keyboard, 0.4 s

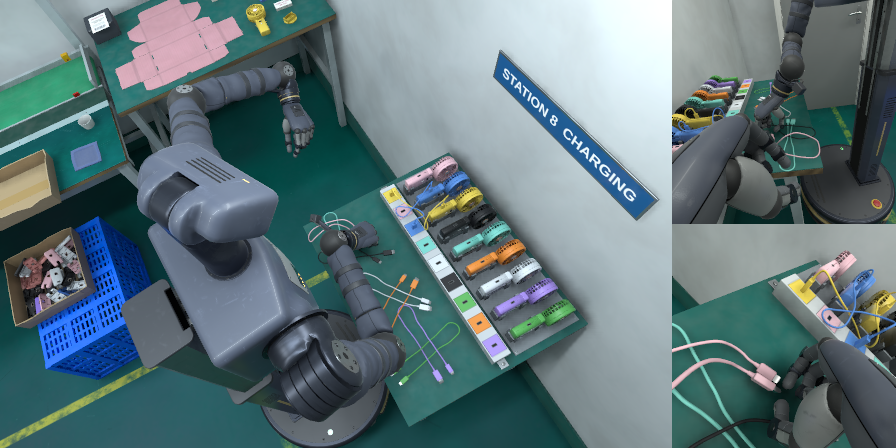R -86 1217 554, -4 100 3, 74 1 67, 5, tips 18 32 107, 18 61 108, 6 43 74, -10 40 66, -22 39 60. L -273 1034 785, -27 84 -47, -65 21 73, 8, tips 15 -30 124, 15 -63 125, 6 -43 74, -10 -40 66, -21 -39 60. Base. Camera 1224, -12 88 45, 99 14 0

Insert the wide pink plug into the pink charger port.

R> a7 f7 w9
